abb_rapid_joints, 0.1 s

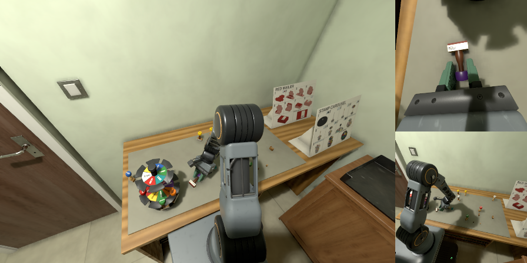R joints 16 26 126 30 55 26, 362 -6 29, -23 49 -84, 90 43 0, 24. Torso joints 489. Base. Camera 18 136 674, 70 -27 -66, -37 -93 0
MoveAbsJ [15.8,26.1,126.0,29.9,54.7,25.6], vmax, fine, tool0;
g_MoveTo 24.2;
Set_torso [488.9];
Set_base [0.0,0.0,0.0];

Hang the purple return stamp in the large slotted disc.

MoveAbsJ [15.8,25.6,126.0,29.8,55.1,25.7], vmax, fine, tool0;
g_MoveTo 0.0;
